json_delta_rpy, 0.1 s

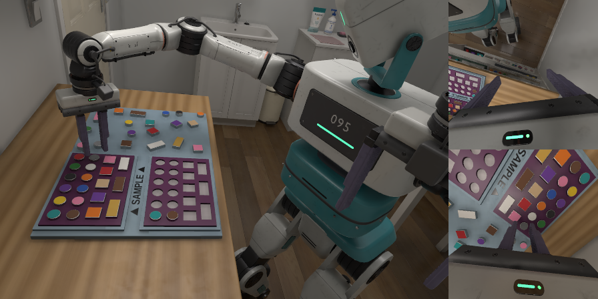R 558 -386 66, 0 1 -100, 100 6 0, 34. L 320 220 264, 0 0 -100, 0 100 0, 128. Base. Camera 690 287 562, -53 -62 -58, -82 55 15

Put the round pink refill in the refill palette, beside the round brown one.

{"right": {"position": {"x": 5.2, "y": -20.8, "z": -1.2}, "rotation": {"roll": -0.1, "pitch": -0.3, "yaw": -1.3}}}
